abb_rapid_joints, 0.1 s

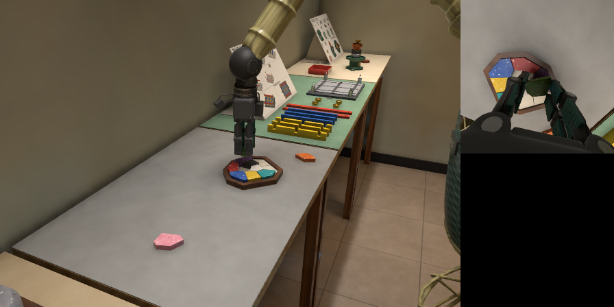R joints 135 24 20 115 -56 -39 37, 672 -214 75, 0 -1 -100, 18 -98 1, 42. Torso joints 622. Camera 356 755 517, 32 -85 -42, -94 -34 -1
MoveAbsJ [135.4,24.0,20.1,114.7,-55.9,-39.0,36.8], vmax, fine, tool0;
g_MoveTo 41.5;
Set_torso [622.3];

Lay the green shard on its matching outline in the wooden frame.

MoveAbsJ [135.7,18.6,18.5,115.6,-51.8,-34.2,52.2], vmax, fine, tool0;
g_MoveTo 37.6;
